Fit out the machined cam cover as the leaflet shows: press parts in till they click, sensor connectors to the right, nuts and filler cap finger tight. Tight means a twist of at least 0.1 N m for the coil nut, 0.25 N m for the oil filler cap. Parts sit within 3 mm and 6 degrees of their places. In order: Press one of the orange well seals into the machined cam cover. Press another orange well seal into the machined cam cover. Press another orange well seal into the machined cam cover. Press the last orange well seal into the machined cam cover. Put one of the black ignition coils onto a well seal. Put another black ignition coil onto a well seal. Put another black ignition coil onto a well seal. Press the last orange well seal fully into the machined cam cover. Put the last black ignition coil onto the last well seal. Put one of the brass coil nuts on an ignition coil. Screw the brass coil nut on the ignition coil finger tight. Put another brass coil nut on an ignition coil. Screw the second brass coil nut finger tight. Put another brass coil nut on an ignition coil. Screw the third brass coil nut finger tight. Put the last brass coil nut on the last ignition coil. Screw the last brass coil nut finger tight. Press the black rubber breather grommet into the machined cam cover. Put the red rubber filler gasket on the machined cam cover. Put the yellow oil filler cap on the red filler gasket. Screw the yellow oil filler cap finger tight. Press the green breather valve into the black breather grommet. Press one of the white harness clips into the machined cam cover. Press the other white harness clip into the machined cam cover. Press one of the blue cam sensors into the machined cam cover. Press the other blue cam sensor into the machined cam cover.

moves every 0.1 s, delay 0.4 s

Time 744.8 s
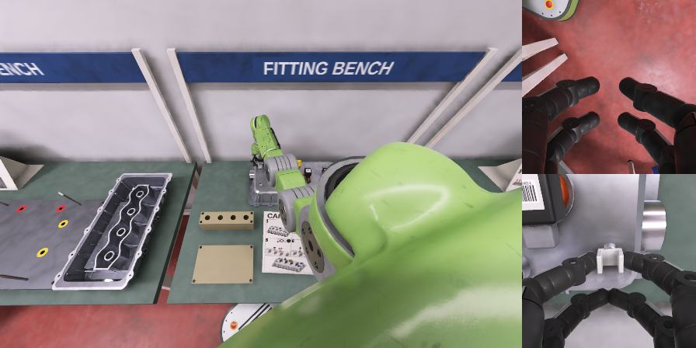C551 R496683411500600500400500499017t519485646i518518646m482505643r482493643e512610336 L378664179500600500452500412016t518516647i518484647m482484647r482517647e447619209 E462552

R500500499t500511496i500485495m500496498
R500503499r500504498
R500505498t500510496i500486495
Rm500497498r500503498
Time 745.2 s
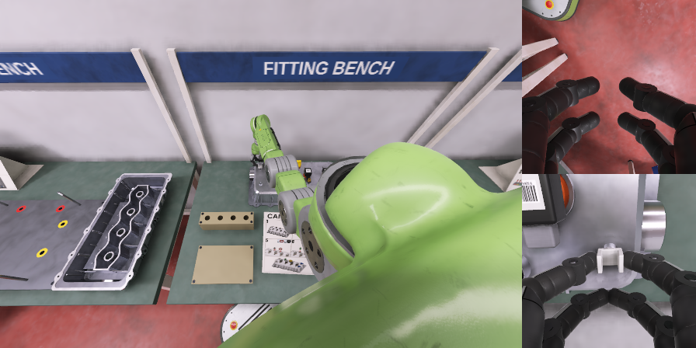C551 R496683411500600500400500499017t519485646i518518646m482505643r482493643e512610335 L378664179500600499452500412016t518516647i518484647m482484647r482517647e447619208 E462552

Rm500497499r500503499
R501502499m500496498r500504498
Rt500505498i500493498m500498499r500502499
Rt500501500i500499500m500499500r500501500
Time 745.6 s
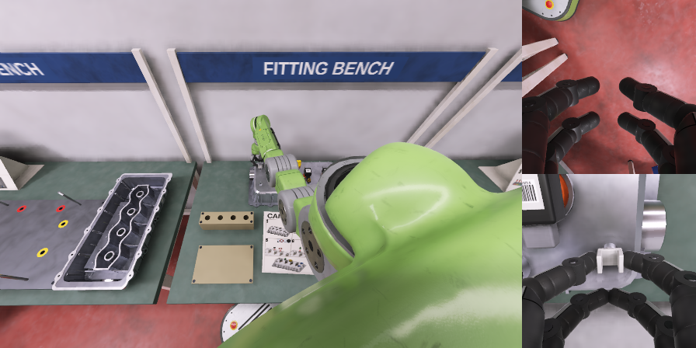C551 R496684412499600501400499499017t519485646i518518646m482505643r482493643e512610337 L378664179500600500452500412016t518516647i518484647m482484647r482517647e447620209 E462552

Rt500499500i500501500m500501500r500499500
Rt500498500i500501500m500502500r500498500
Rt500498500i500502500m500503500r500498500
Rt500497500i500502500m500503500r500497500
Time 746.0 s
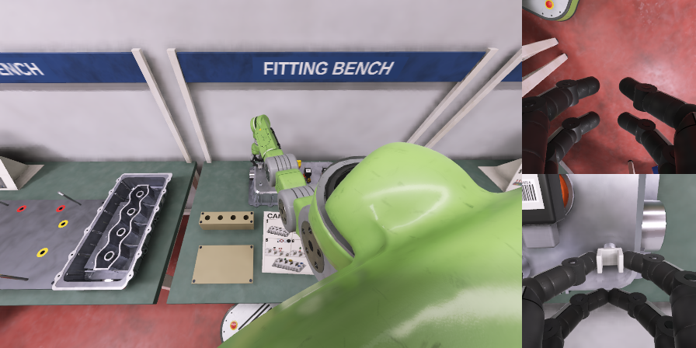C551 R496684411499600500400499499018t519485646i518518646m482506643r482492643e512610336 L378664179500600500452500412016t518516647i518484647m482484647r482517647e447620209 E462552

Rt500496500i500505500m500510502r500492502
R500498498i500503500m500511503r500491503
Ri500501500m500510503r500491503
Rt500499500i500499500m500506502
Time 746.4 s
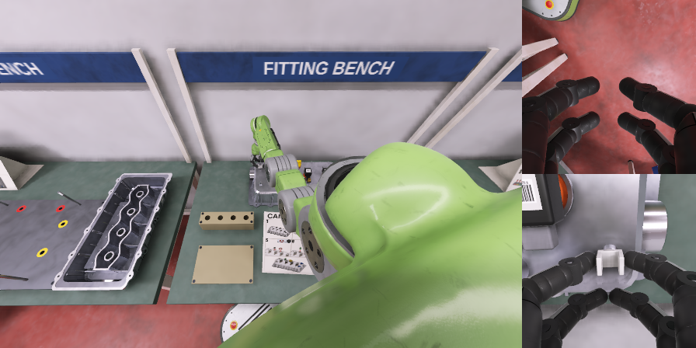C551 R496684411500600500400500499022t519482646i518520647m482508643r482490643e512610336 L378664179500600499452500412016t518516647i518484647m482484647r482517647e447619208 E462552

Rm500504501
Ri500499500r500498500
hold
hold
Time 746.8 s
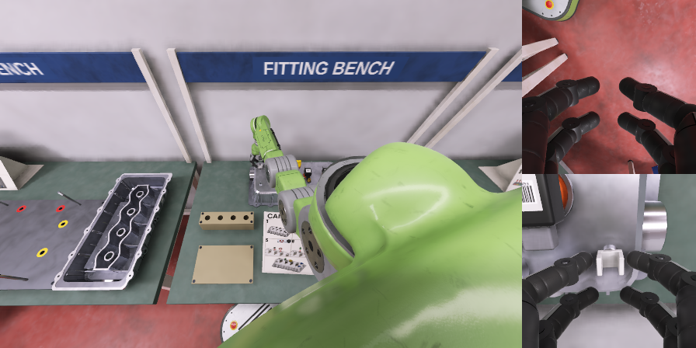C551 R496684411500600500400500499029t519479646i518523647m482519646r482481646e512611336 L378664179500600500452500412016t518516647i518484647m482484647r482517647e447619208 E462552

hold
hold
R502499498
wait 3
R500491498t500497500i500502500m500503500r500497500
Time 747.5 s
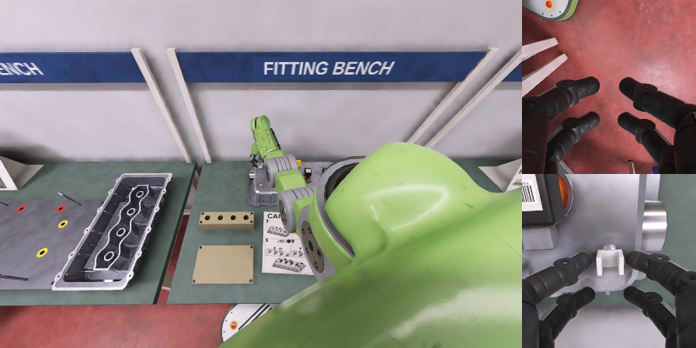C551 R496684411500600500400500499028t519478646i518522647m482521646r482478646e512610336 L378664179500600500452500412016t518516647i518484647m482484647r482517647e447619208 E462552

R500481498
R500473499
R500468499e499487501
R501472499
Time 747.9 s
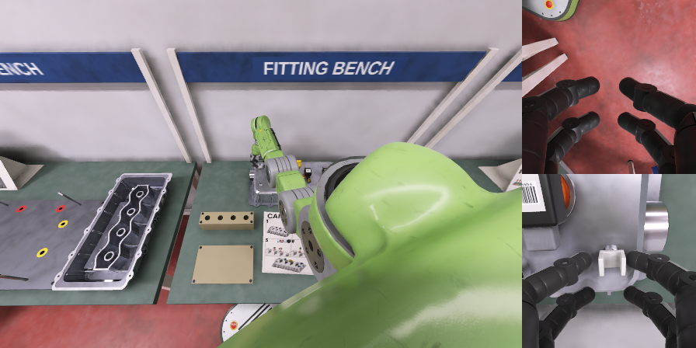C551 R497684411500600500400500499028t519478646i518522647m482522646r482478646e512611335 L378664179500600500452500412016t518516647i518484647m482484647r482517647e447619208 E462552

R501480499
R500489499
R500496499
hold
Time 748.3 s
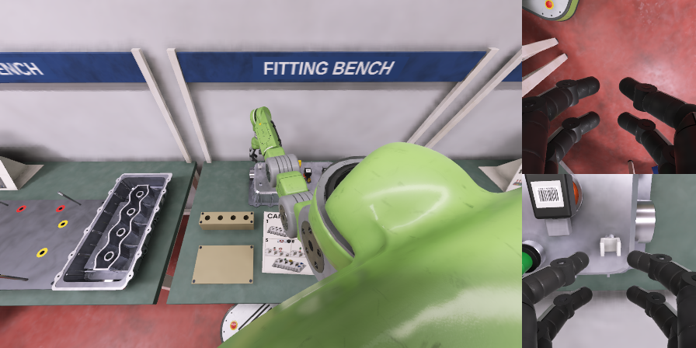C551 R496672411499600501400499499033t519475646i518524647m482524647r482476646e513608335 L378664179500600499452500412016t518516647i518484647m482484647r482517647e447619208 E462552

hold
hold
B500499494
B501498482
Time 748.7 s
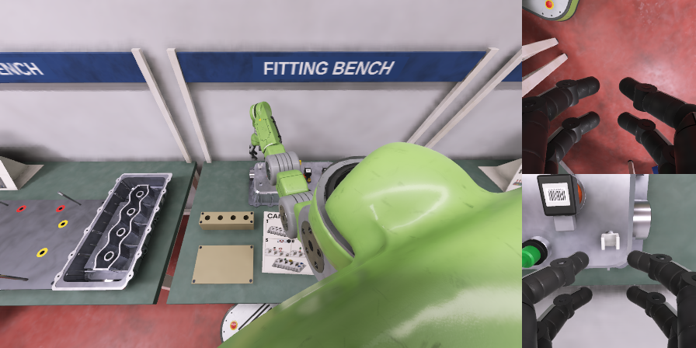C551 R497668411500600500400500499033t519475646i518524647m482524647r482476646e512606335 L378664179500600500452500412016t518516647i518484647m482484647r482517647e447619208 E462552

B502496469
B502495458
B502494448
B503493439
B503492433
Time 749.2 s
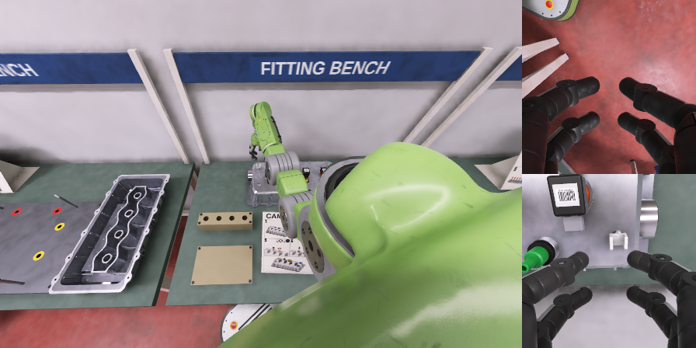C551 R497668411500600500400500499033t519475646i518524647m482524647r482476646e513606335 L378664179500600500452500412016t518516647i518484647m482484647r482517647e447619209 E462552

B503491428
B503491425
B503491425
B503492427
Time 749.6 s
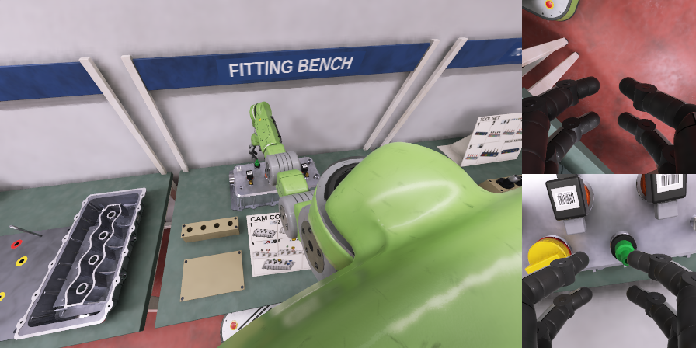C551 R497668411500600500400500499033t519475646i518524647m482524647r482476646e513606335 L378664179500600500452500412016t518516647i518484647m482484647r482517647e447619208 E462552

B503492433
B503493439
B502494447
B502495456
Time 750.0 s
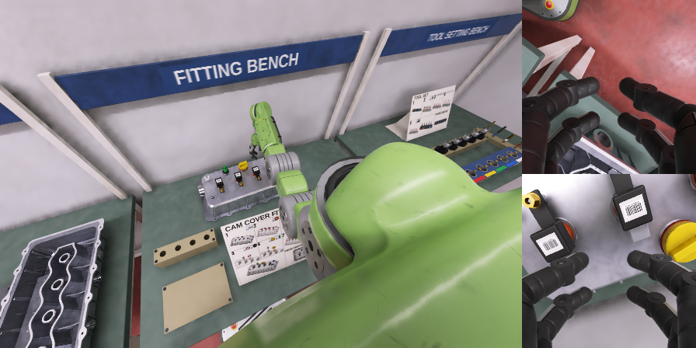C551 R497668411500600500400500499033t519475646i518524647m482524647r482476646e513606335 L378664179500600499452500412016t518516647i518484647m482484647r482517647e447619208 E462552

B502496468
B501498481
hold
hold
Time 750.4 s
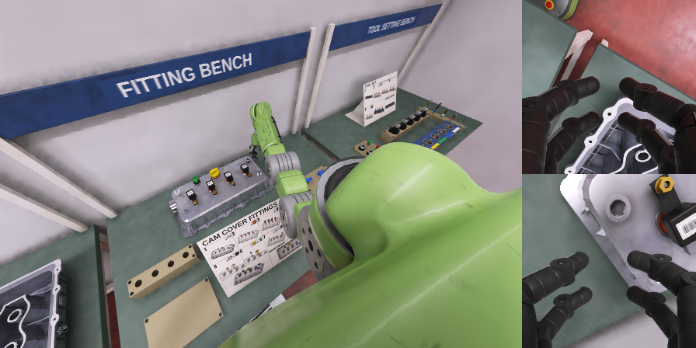C551 R497668411499600500400499499033t519475646i518524647m482524647r482475646e512606334 L378664179500600499452499412016t518516647i518484647m482484647r482517647e446619208 E462552

hold
hold
hold
hold
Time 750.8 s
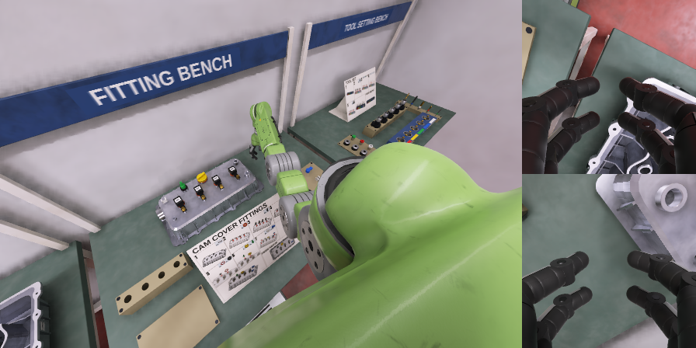C551 R496668411499600500400499499033t519475646i518524647m482524647r482475646e512606334 L378664179500600499452499412016t518516647i518484647m482484647r482517647e446619208 E462552

R511499497500498500500
R523500495500495500500
R535502493500492500500
R544504491500490500500
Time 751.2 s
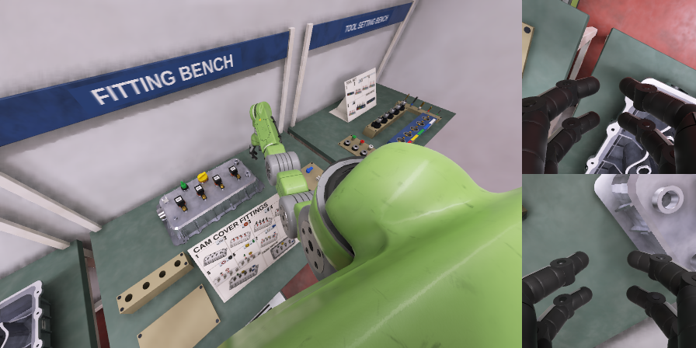C551 R497668411500600500400500499033t519475646i518524647m482524647r482475646e513606335 L378664179500600500452500412016t518516647i518484647m482484647r482517647e447619209 E462552

R549507489500490500500
R550508490500489500500
R550509491500489499500
R549510491500489499500
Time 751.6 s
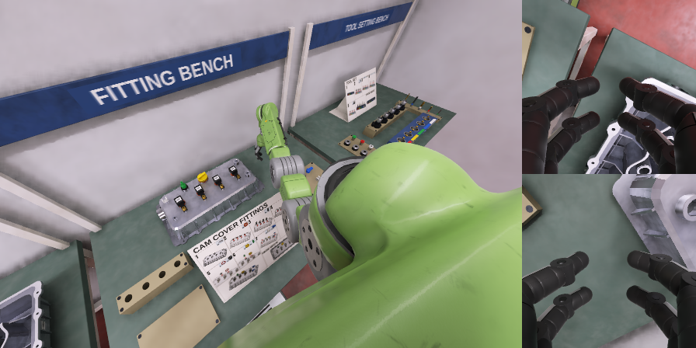C551 R506669409500600500400500492033t519475646i518524647m482524647r482475646e517608332 L378664179500600500452500412016t518516647i518484647m482484647r482517647e447619208 E462552

R549512490500489500500
R549513490500489500500
R548514490500490499500
R547516490500490499500
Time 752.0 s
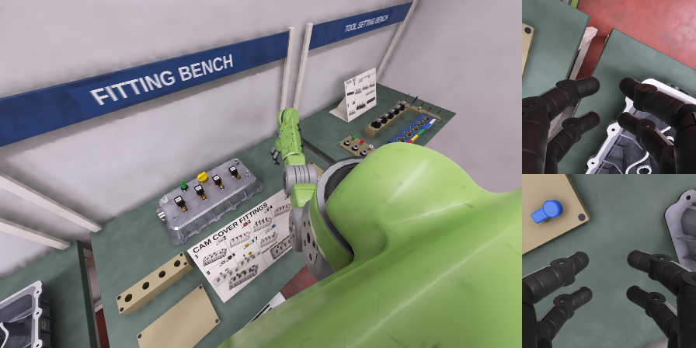C551 R527672405499600501403499476033t519475646i518524647m482524647r482475646e527613327 L378664179500600500452500412016t518516647i518484647m482484647r482517647e446619208 E462552

R547517490500490499500
R547517491500490499500
R545517491500490499500
R542517491500491499500
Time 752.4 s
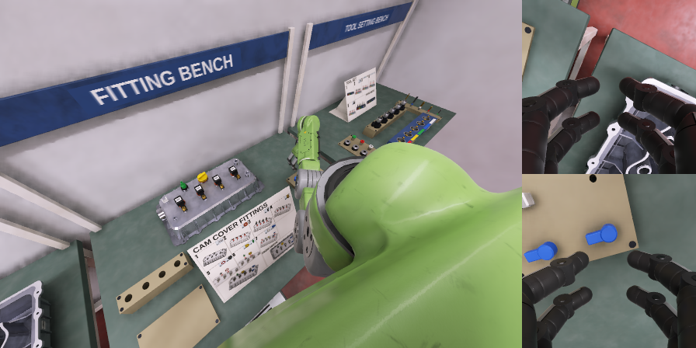C551 R549678401499600500408499460033t519475646i518524647m482524647r482475646e536615324 L378664179500600500452500412016t518516647i518484647m482484647r482517647e446619208 E462552

R533513493501493500500
R523508495501495500500
R512503496500497499500
R503500497500499499500
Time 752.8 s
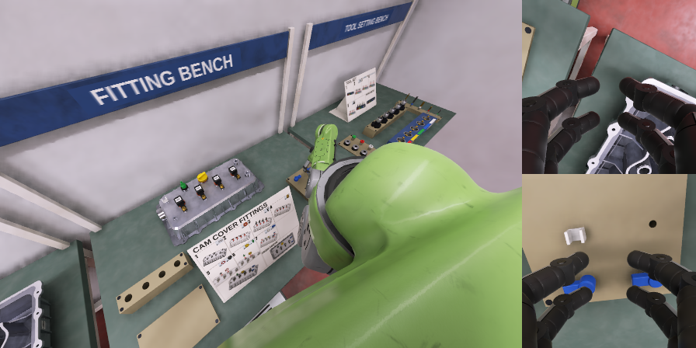C551 R569687397499600499416499446033t519475646i518524647m482524647r482475646e545616324 L378664179500600500452500412016t519516647i518484647m482484647r482517647e446619208 E462552

hold
hold
hold
hold
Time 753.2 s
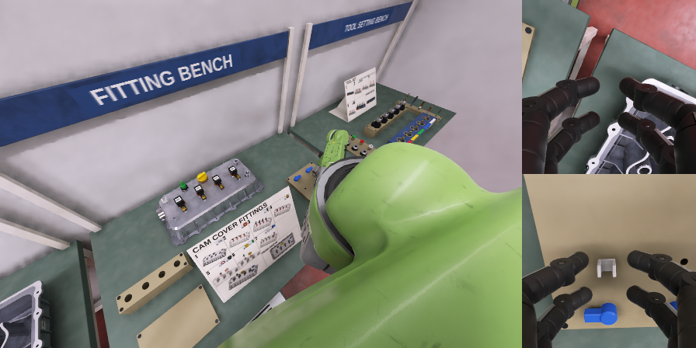C551 R580691395499600499421499439033t519475646i518524647m482524647r482475646e550615325 L378664179500600500452500412016t518516647i518484647m482484647r482517647e446619208 E462552

R502506498
R503513497
R503516497500501500500
R503517497
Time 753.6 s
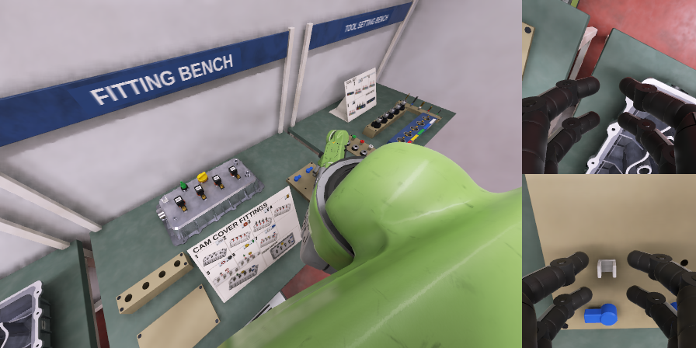C551 R580691395500600500421500439033t519475646i518524647m482524647r482475646e550615325 L378664179500600500452500412016t518516647i518484647m482484647r482517647e446619208 E462552

R502514498
R500510498
R500504498
hold
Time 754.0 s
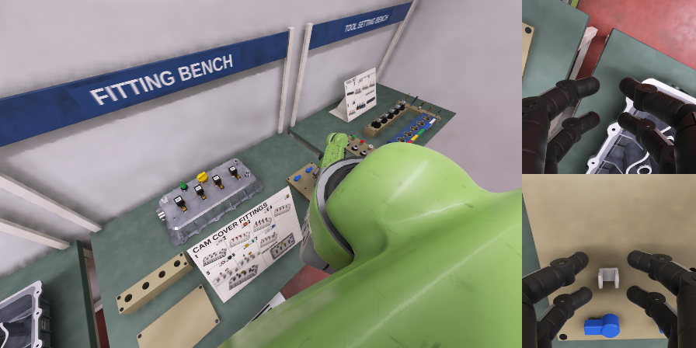C551 R581696394500600499420499440033t519475646i518524647m482524647r482475646e551616326 L378664179500600500452500412016t518516647i518484647m482484647r482517647e446619208 E462552

hold
Rt500503500i500497500m500497500r500503500
Rt500508500i500495500m500492500r500508500
Rt500510500i500495500m500495500r500510500
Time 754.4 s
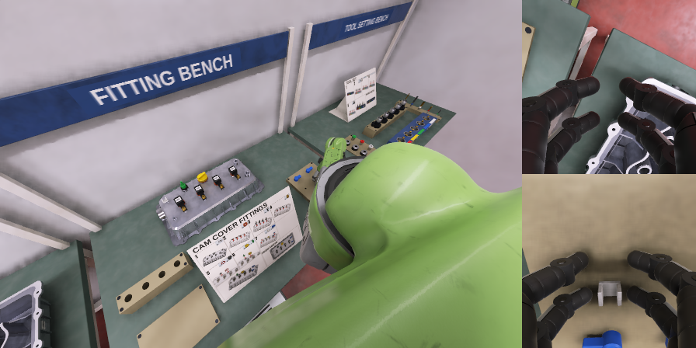C551 R581701394500600499420499440033t519475646i518524647m482524647r482475646e552616326 L378664179500600499452500412016t518516647i518484647m482484647r482517647e446619208 E462552

Rt500505500i500495500m500495500r500505500
Rt500503500i500495500m500495500r500504500
Ri500499500m500499500r500501500
Rt500506498i500493497m500491497r500509497
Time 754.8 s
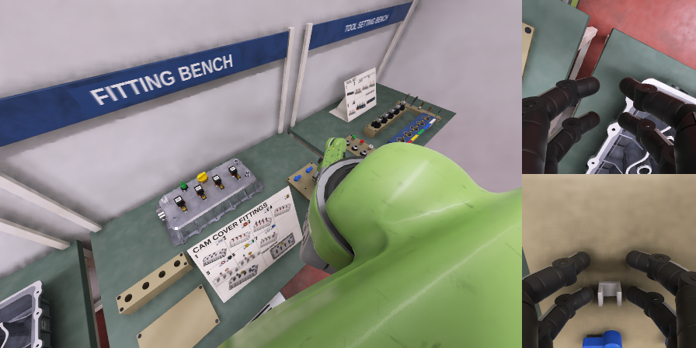C551 R582701394500600499420499440028t519479647i518522647m482522647r482478647e552616326 L378664179500600499452500412016t518516647i518484647m482484647r482517647e446619208 E462552

Rt500511495i500485493m500483492r500519492
Rt500514494i500480491m500477490r500524489
R500495499t500509496i500487494m500479491r500521490
R500490499t500504499i500494498m500482493r500519492
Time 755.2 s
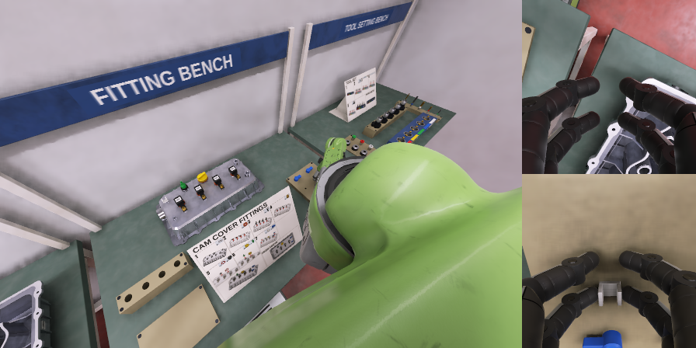C551 R582701394500600500420499440016t519485647i518517647m482518647r482483647e552616326 L378664179500600499452500412016t518516647i518484647m482484647r482517647e446619208 E462552

R499485499t500492504i500509505m500497501r500501501
R499483498r500502501
R500484498m500495500e499495498
R500486499r500504499e500494499
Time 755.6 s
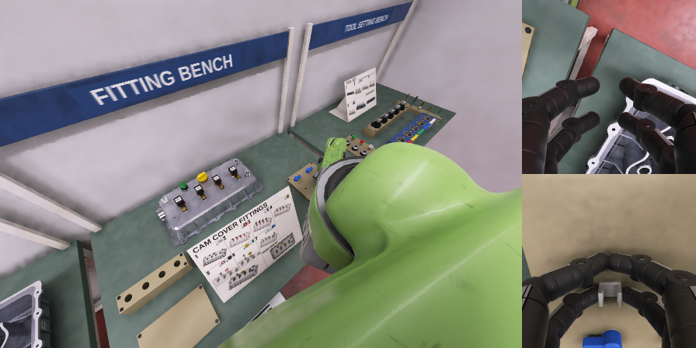C551 R581701394500600499420499440000t519494643i518506642m482517646r482485646e552616326 L378664179500600499452500412016t518516647i518484647m482484647r482517647e446619208 E462552

R500492499m500494498r500505498e500497500
R500497499m500494498r500506498e500499500
Rm500493498e500499500
Rm500493498r500507498
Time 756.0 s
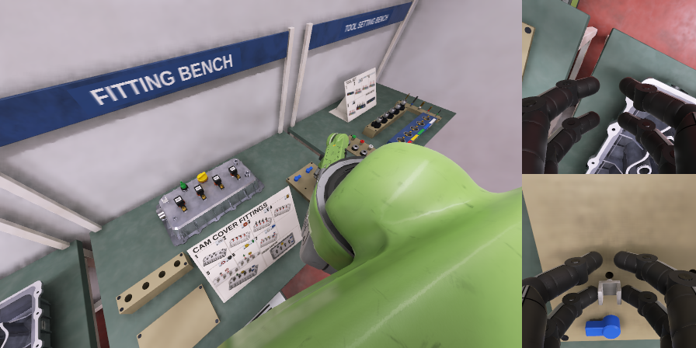C551 R581694394500600500420500440011t519487647i518513646m482518648r482483648e551616325 L378664179500600499452500412016t518516647i518484647m482484647r482517647e446619208 E462552

R498498498m500492498
R488496496m500492497r500508497
R476495494m500491497
R462493492r500509497
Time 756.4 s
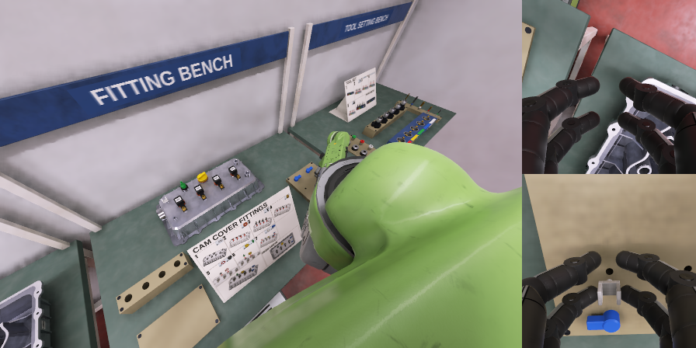C551 R581693394500600500420500440012t519486647i518514646m482517648r482483648e551615325 L378664179500600499452500412016t518516647i518484647m482484647r482517647e446619208 E462552

R452491490r500510497
R448490489m500490496r500510496
R446490488r500511496
R446490488
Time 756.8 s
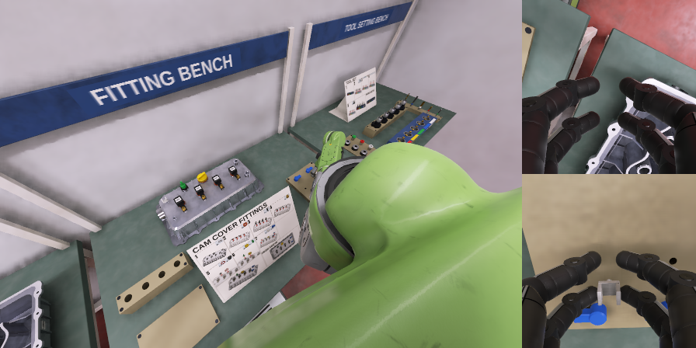C551 R574691392500600500420500440012t519486647i518514646m482516648r482483648e547617322 L378664179500600499452500412016t518516647i518484647m482484647r482517647e446619208 E462552

R446491488500499501500m500489496r500511496
R447491488r500512496
R447491487r500512495
R447491486m500488496r500513495
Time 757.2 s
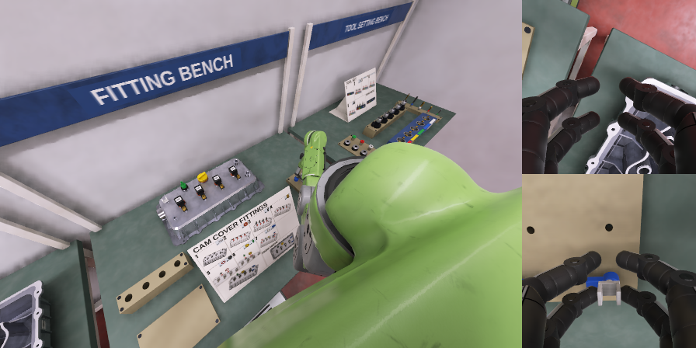C551 R551687388500600500420500440012t519486647i518514646m482516647r482483647e537622314 L378664179500600499452500412016t518516647i518484647m482484647r482517647e447620209 E462552

R448492484m500488495e483498489
R448492483m500487495r500513495
R449493482r500514495
R449493480
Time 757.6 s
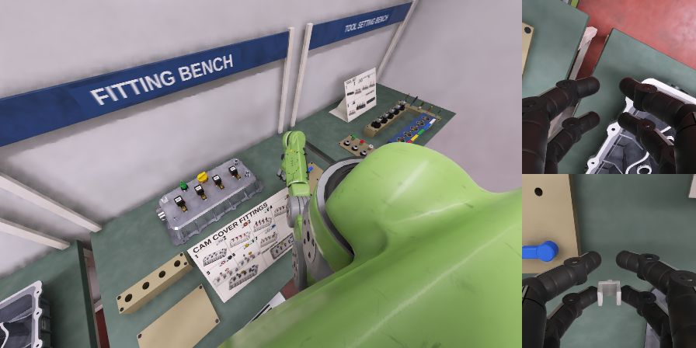C551 R527683384500600501421501439012t519486647i518514646m482516647r482483647e527625307 L378664179500600499452500412016t518516647i518484647m482484647r482517647e446620209 E462552

R450493479499499501500m500486495r500515495
R451494478r500515494
R450494477m500485494
R451494476r500516494
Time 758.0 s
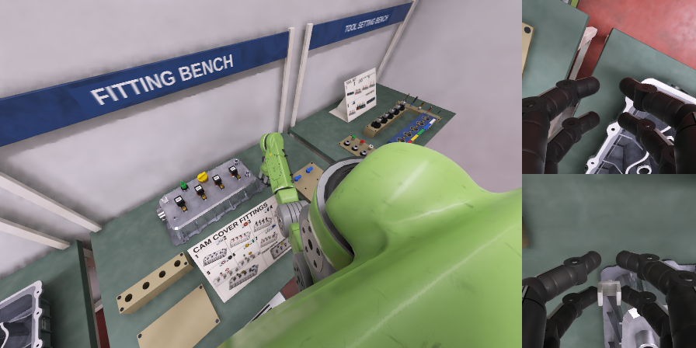C551 R504680377500600501421501439012t519486647i518514646m482516647r482483647e520625302 L378664179500600499452500412016t518516647i518484647m482484647r482517647e447620209 E462552

R452495475500499500500
R452496475m500484494
R451495475r500517494
R452495475
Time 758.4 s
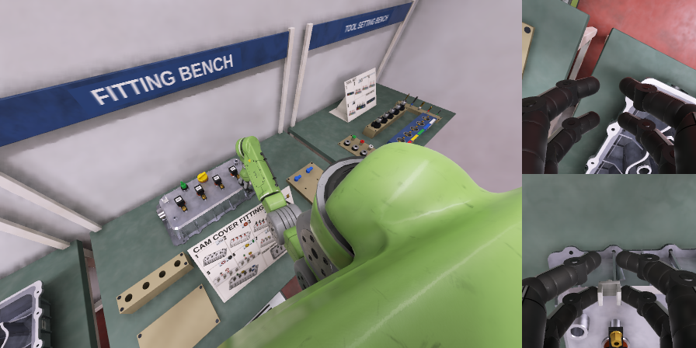C551 R482677367500600500421500439012t519486647i518514646m482516647r482484647e514625298 L378664179500600499452500412016t518516647i518484647m482484647r482517647e447620209 E462552

R452496475m500483493r500518493
R452496475
R452495475e477493499
R452495475m500482493e475490499
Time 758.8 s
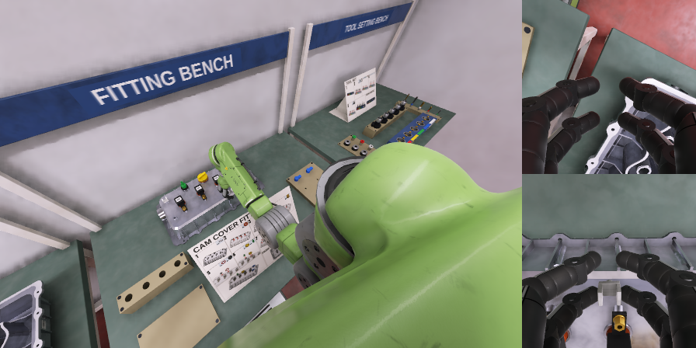C551 R460675357501600500422501438012t519486647i518514646m482516647r482484647e506625296 L378664179500600500452500412016t518516647i518484647m482484647r482517647e447620209 E462552

R453495475500499501500r500519493
R452495476m500481492r500519492
R452495476
R453498476r500520492
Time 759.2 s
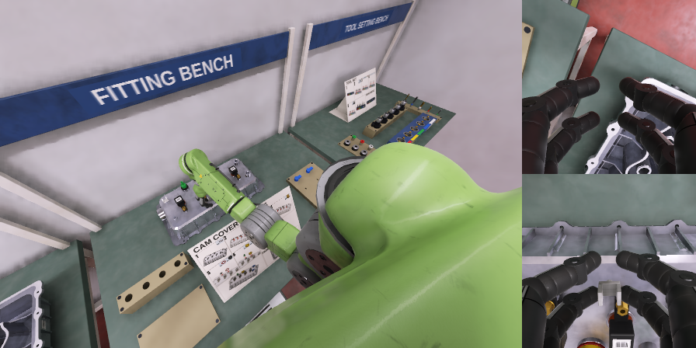C551 R438674346501600500422501438012t519486647i518514646m482516647r482484647e496623296 L378664179500600500452500412016t518516647i518484647m482484647r482517647e447620209 E462552

R456501477m500480492
R465502482
R476502487r500520491
R489501494m500479491r500521491
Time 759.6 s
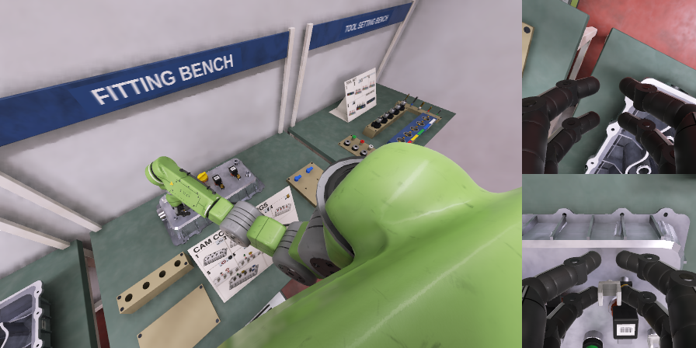C551 R416672336501600500422501437012t519486647i518514646m482516647r482484647e483618296 L378664179500600500452500412016t518516647i518484647m482484647r482517647e447619209 E462552

hold
hold
R502499500m500478491r500522491
hold
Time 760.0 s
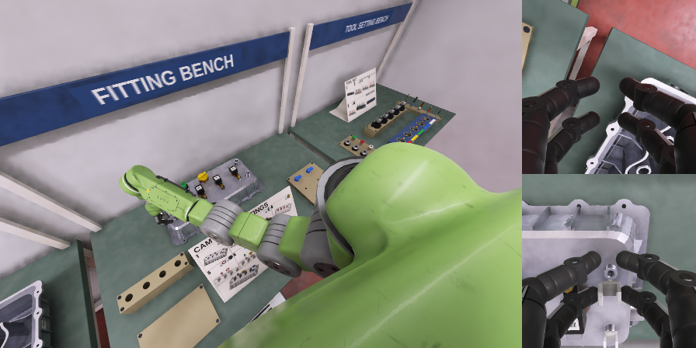C551 R402674328501600500422501437012t519486647i518514646m482516647r482484647e472614295 L378664179500600500452500412016t518516647i518484647m482484647r482517647e448619209 E462552

R501500500m500478490
R501500501m500477490r500522490
hold
R502499501r500523490
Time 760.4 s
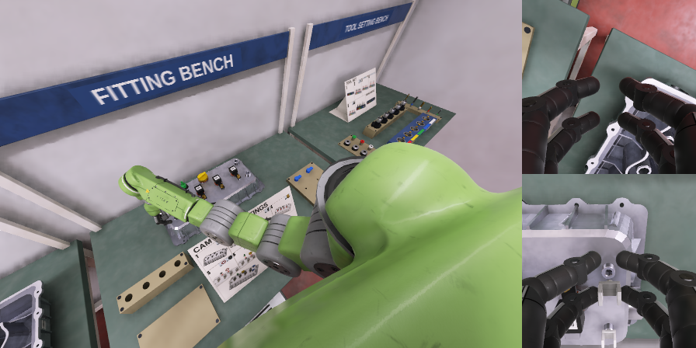C551 R401674328501600500422500437012t519486647i518514646m482516647r482484647e471614295 L378664179500600500452500412016t518516647i518484647m482484647r482517647e447619209 E462552

Rm500476490
hold
Rm500476489
Rr500524489
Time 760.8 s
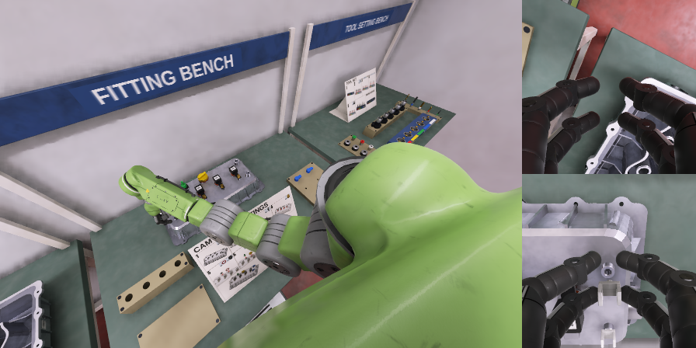C551 R402674329500600500422500437012t519486647i518514646m482516647r482484647e471614295 L378664179500600500452500412016t518516647i518484647m482484647r482517647e447619209 E462552

R501503500m500475489
R501510501500499501500
R502515501r500525489
R502514500m500474488
R502512500
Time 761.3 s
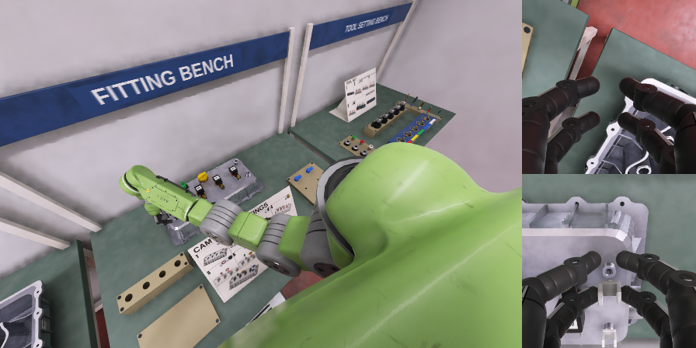C551 R402674329500600500422500437012t519486647i518514646m482516647r482484647e471614295 L378664179500600500452500412016t518516647i518484647m482484647r482517647e447619209 E462552

R501510500r500525488
R501509500r500526488
R501508499m500473488
R502506499m500473487
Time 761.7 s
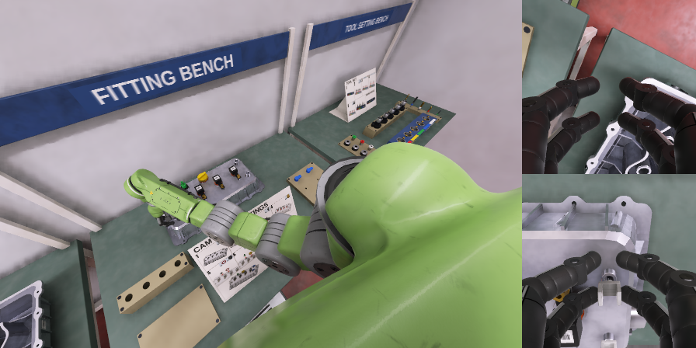C551 R402680329500600500423500437012t519486647i518514646m482516647r482484647e471616295 L378664179500600500452500412016t518516647i518484647m482484647r482517647e447619209 E462552

R502505499
hold
Rr500527487
Rr500528487
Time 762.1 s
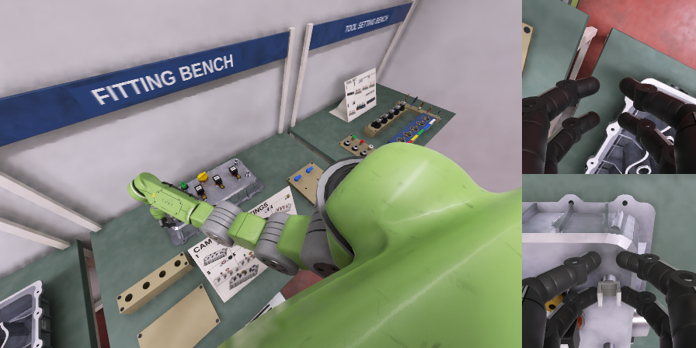C551 R401683330500600500423500437012t519486647i518514646m482516647r482484647e471617296 L378664179500600500452500412016t518516647i518484647m482484647r482517647e447619209 E462552

R502504499m500473488
R502501500
R502499500r500529487
R502498499m500472487
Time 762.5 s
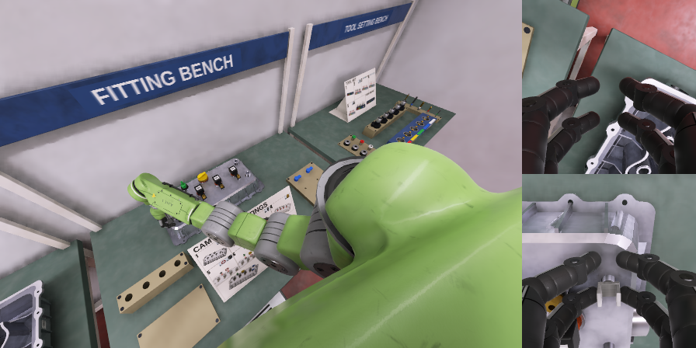C551 R401683330499600501423500437012t519486647i518514646m482515646r482484647e471617296 L378664179500600500452500412016t518516647i518484647m482484647r482517647e447620209 E462552

R502497499
Rr500529486
Rr500530486
hold
Rm500471486r500530485
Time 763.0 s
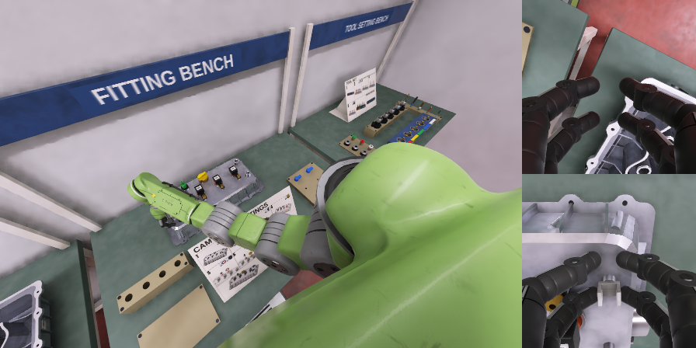C551 R402683329500600500423500437012t519486647i518514646m482516647r482484647e471617295 L378664179500600500452500412016t518516647i518484647m482484647r482517647e447619209 E462552

R501500499
R501503499r500530485
R502504499r500531485
Rm500471485
Rr500531484
R501502500m500470485
